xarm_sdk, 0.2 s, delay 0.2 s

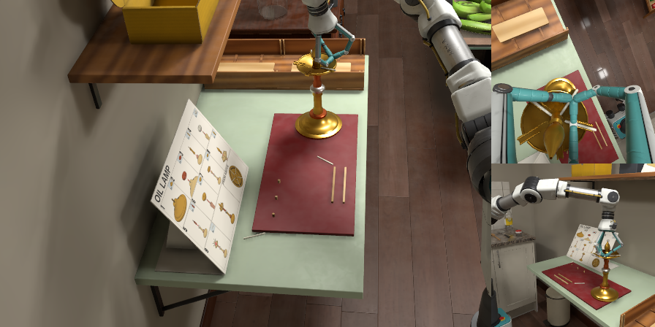R 350 -818 1048, -21 -12 -97, -52 86 0, 1, tips 0 -9 167, 6 4 167, -4 3 168. Base. Camera 384 891 2134, 12 -75 -65, -99 -8 -10
arm.set_servo_cartesian([350.5, -818.1, 1048.4, 179.9, -14.0, -148.8])
arm.set_gripper_position(6)
arm.move_thumb(0.0, -8.6, 166.8)
arm.move_index(5.9, 3.7, 167.1)
arm.move_middle(-4.3, 3.4, 167.6)
base.move(0.0, 0.0, 0.0)

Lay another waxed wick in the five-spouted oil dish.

arm.set_servo_cartesian([350.6, -818.0, 1048.3, 179.9, -14.0, -148.8])
arm.set_gripper_position(71)
arm.move_thumb(0.0, -13.4, 167.6)
arm.move_index(12.0, 6.6, 167.5)
arm.move_middle(-11.4, 6.4, 167.5)
base.move(0.0, 0.1, 0.0)
